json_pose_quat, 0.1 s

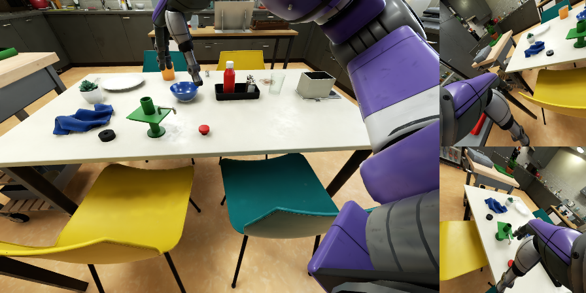R 497 -224 287, 0 0 -100, 100 0 0, 96, tips 15 -12 123, 23 106 124, 6 106 125, -10 40 66. L 476 249 235, 0 0 -100, -100 0 0, 96, tips 15 12 123, 21 -106 124, 4 -106 125, -13 -107 122. Base. Head -42 43. Camera 192 -56 400, 54 -49 -68, -67 -74 0
{"right": {"position": [0.497, -0.224, 0.287], "rotation": [0.000, -0.707, -0.707, 0.000], "gripper": 0.096, "thumb": [0.015, -0.012, 0.123], "index": [0.023, 0.106, 0.124], "middle": [0.006, 0.106, 0.125], "ring": [-0.010, 0.040, 0.066]}, "left": {"position": [0.476, 0.249, 0.235], "rotation": [0.000, 0.707, -0.707, 0.001], "gripper": 0.096, "thumb": [0.015, 0.012, 0.123], "index": [0.021, -0.106, 0.124], "middle": [0.004, -0.106, 0.125], "ring": [-0.013, -0.107, 0.122]}, "base": [0.000, 0.000, 0.000], "head": [-0.733, 0.751]}

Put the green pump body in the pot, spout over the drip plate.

{"right": {"ring": [-0.009, 0.040, 0.066]}, "left": {"position": [0.477, 0.249, 0.235], "rotation": [0.000, 0.708, -0.707, 0.000]}, "base": [-0.004, -0.021, 0.082]}
